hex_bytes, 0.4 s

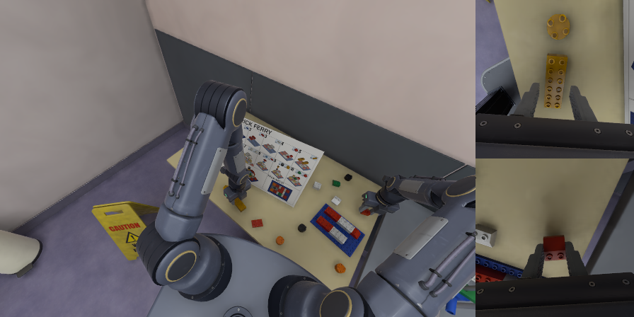R 571 789 292, 0 100 0, 94 0 -33, 31. L -3 780 346, 0 100 -1, 80 0 61, 46. Base. Camera 828, 0 81 59, 100 0 0

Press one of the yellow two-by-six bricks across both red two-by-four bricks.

64D7616EC801800E0DD0180080080080080080095F800800800
